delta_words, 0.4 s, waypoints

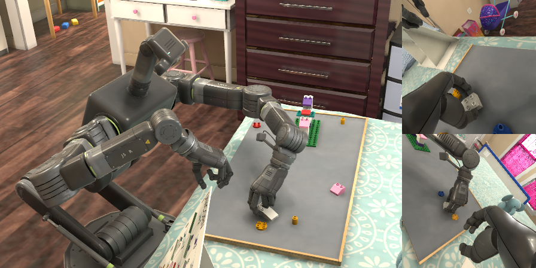R -14 807 1166, 2 100 -2, 98 -1 19, 28, tips 15 25 124, 24 68 126, 6 68 125, -10 40 66, -21 39 60. L 130 969 1264, 0 100 0, 75 0 67, 25, tips 15 -27 124, 23 -67 125, 6 -67 125, -9 -40 59, -21 -40 54. Base. Camera 1000, -3 49 87, 100 5 0

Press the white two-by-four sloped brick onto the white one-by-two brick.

R right 0 open 1t500500500r500500499l500500500 L right 13 up 34 away 30 ccw 3 close 15t503469487i498518494m499518492r499498496l500499498 B500500500
